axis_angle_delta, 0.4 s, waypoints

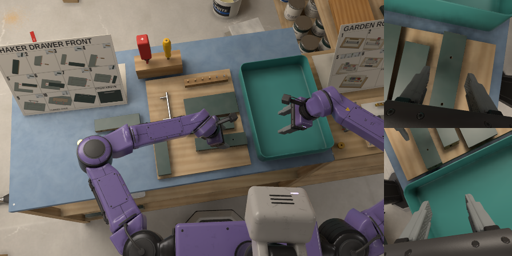R 472 -207 1006, 5 37 -93, 99 -14 0, 60. L 450 0 926, 5 -42 -91, -99 -12 0, 62. Base. Camera 86 125 2066, 33 -1 -94, -4 -100 0

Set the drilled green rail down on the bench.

right position: 0.0 0.0 0.0
left position: -0.1 0.0 -3.3; rotation: -0.01 -0.02 -1.00 1.6
base: 0.0 0.0 0.0
